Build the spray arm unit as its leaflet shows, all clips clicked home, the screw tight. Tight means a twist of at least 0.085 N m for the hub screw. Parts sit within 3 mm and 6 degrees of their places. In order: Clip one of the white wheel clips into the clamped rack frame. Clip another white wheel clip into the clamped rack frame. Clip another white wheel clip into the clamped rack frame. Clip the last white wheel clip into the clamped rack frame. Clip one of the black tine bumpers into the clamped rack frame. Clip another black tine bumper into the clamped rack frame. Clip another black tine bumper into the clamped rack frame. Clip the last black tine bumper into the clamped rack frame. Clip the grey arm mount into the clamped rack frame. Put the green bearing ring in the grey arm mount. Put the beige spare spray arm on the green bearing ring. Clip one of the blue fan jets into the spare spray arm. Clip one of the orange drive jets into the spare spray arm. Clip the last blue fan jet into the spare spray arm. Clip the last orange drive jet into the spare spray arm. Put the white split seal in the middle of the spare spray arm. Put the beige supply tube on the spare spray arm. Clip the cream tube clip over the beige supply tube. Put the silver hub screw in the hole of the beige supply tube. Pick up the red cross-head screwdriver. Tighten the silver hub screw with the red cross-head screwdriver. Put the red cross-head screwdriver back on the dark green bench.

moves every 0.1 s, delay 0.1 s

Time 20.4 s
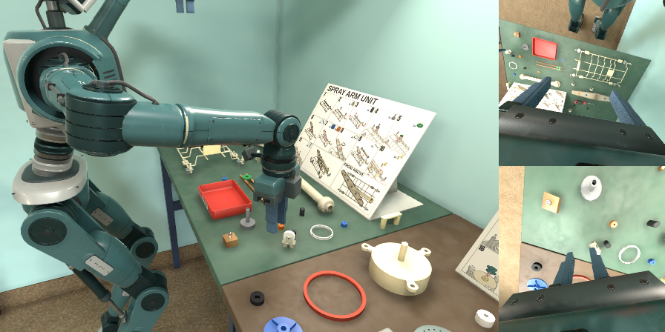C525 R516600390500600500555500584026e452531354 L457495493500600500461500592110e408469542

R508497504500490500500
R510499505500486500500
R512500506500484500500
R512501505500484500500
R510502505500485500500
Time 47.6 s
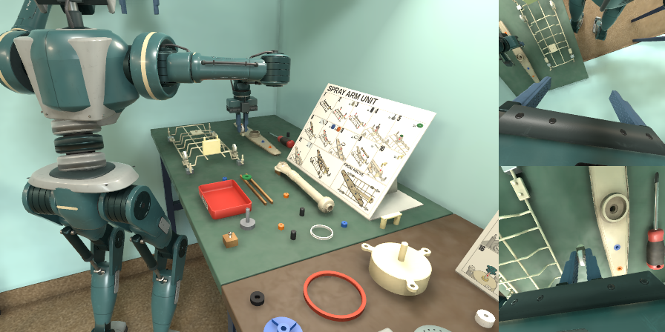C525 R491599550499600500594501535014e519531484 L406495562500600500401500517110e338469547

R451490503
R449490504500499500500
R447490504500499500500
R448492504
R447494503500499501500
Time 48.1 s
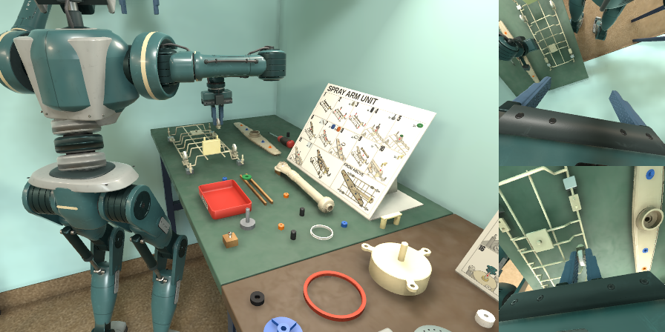C525 R465593552500600500593500536014e516530502 L406495562500600500401500517110e338469547

R447497504e483498546
R448500504501499501500e478497547
R448504504501498500500
R449508503
R454515503
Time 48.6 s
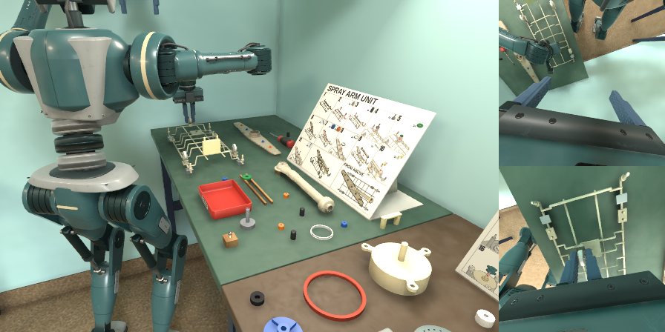C525 R440593554500600500593500538014e507530522 L406495562500600500401500517110e338469547

R461520503500499501500
R473521502
R484518501
R493512501
R498506501
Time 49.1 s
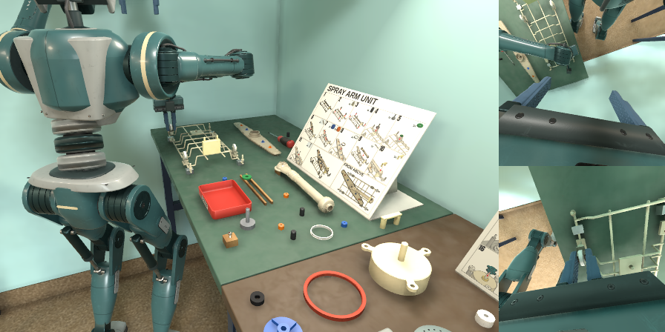C525 R423602555500600500592500539014e494536536 L406495562500600500401500517110e338469547

R500503500
hold
hold
hold
R501500500
R503502500500501500500
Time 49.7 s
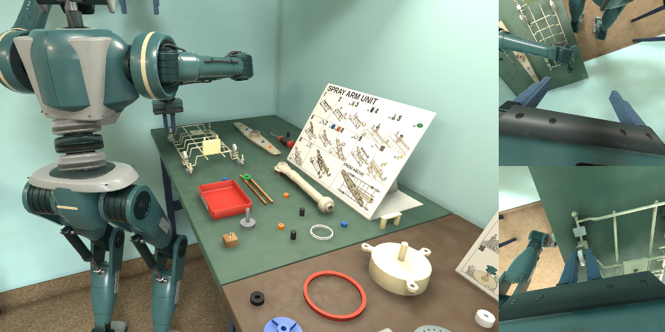C525 R422604555500600500592500539014e494537537 L406495562500600500401500517110e338469547

R504504499
R502505499
R501505500
R500504500
R500504500
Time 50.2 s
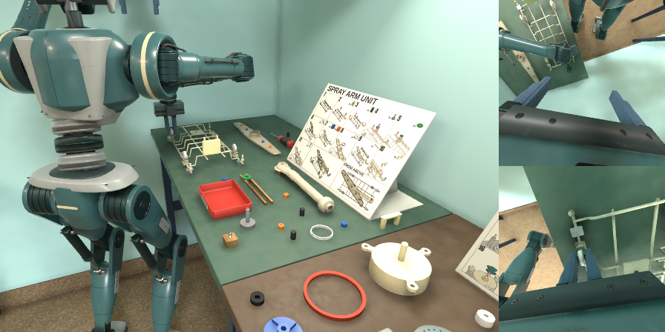C525 R423606555500600500592500538014e494538536 L406495562500600500401500517110e338469547

R500505500
R500506500
R500505500
R500504500
hold
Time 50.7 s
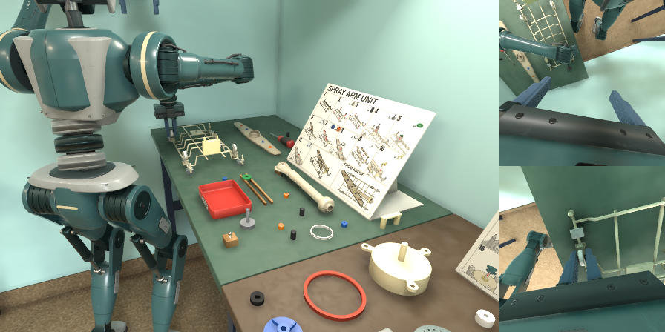C525 R423608555500600500592500538015e494539536 L406495562500600500401500517110e338469547

R501504499
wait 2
R501502499500500500514
R501501499500500500511
R500500500
hold
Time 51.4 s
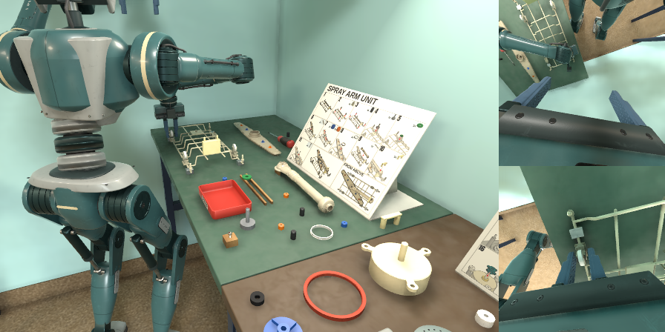C525 R424609555500600500592500538026e494540536 L406495562500600500401500517110e338469547

R500496500
R500492500
R500486500e501488501
R501481500500500500503e500485501
R506480500e505488496
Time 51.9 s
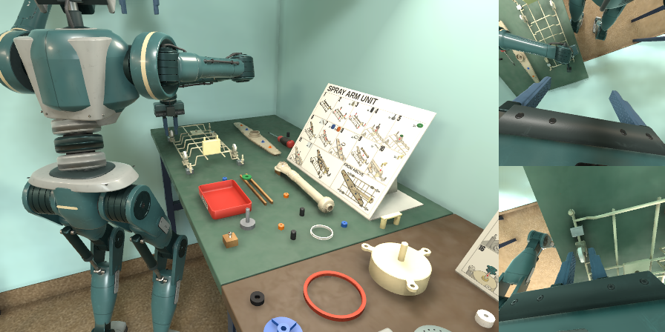C525 R423605555500600500592500538025e495537536 L406495562500600500401500517110e338469547

R514481499
R528486499499499499500
R541492498498499498500
R550496497497499498500
R554498496497498499500
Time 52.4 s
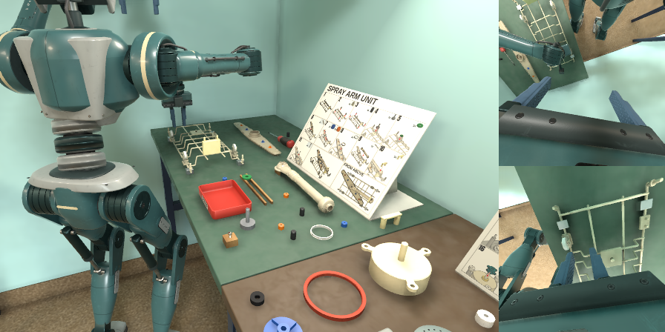C525 R437597554501600499592500539028e506532523 L406495562500600500401500517110e338469547

R557499497497498499500
R557499497497498498500
R557500497497498498500
R556501497498498498500
R557502496498498498500e510496466
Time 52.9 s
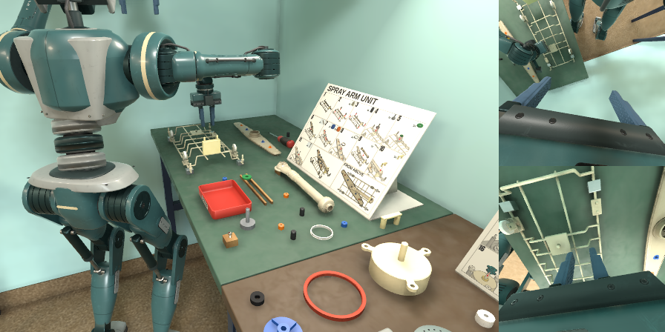C525 R463596553503600494591500542028e515531505 L406495562500600500401500517110e338469547

R557502496497498498500
R557501497497498498500
R556502497497499498500
R556502497498499498500
R556502496498498498500
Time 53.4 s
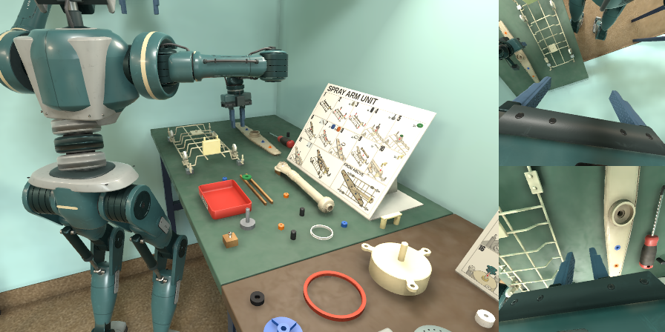C525 R493597551505599489589500545028e519530489 L406495562500600500401500517110e338469547

R556501496497498498500
R557501497497498498500
R556502497498498498500
R556502497498498498500
R556502497497498498500
